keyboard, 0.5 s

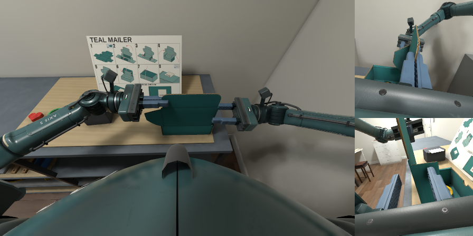R 127 346 290, -100 -1 1, 1 -7 100, 46. L -38 283 283, 100 0 1, 1 8 -100, 2. Base. Head 0 52. Camera 511, 0 79 62, 100 0 0

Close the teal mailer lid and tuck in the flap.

R> a22 s3 x45 L> x1
